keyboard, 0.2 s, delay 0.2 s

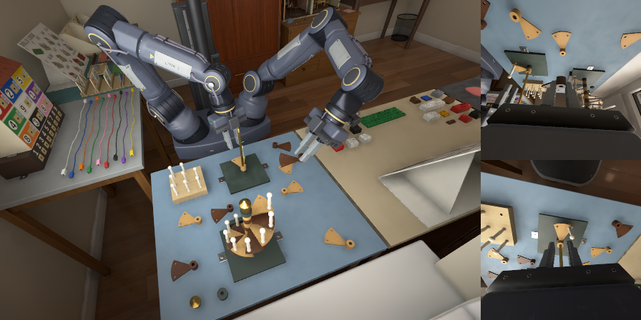R -67 509 563, 11 99 -13, 83 -2 56, 23. L 133 461 442, -57 80 -19, 32 -1 -95, 18. Base. Camera 1363, -7 72 69, 100 9 0

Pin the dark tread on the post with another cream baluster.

R> a38 s21 q7 z5 L> a35 r27 w16 e7 x18
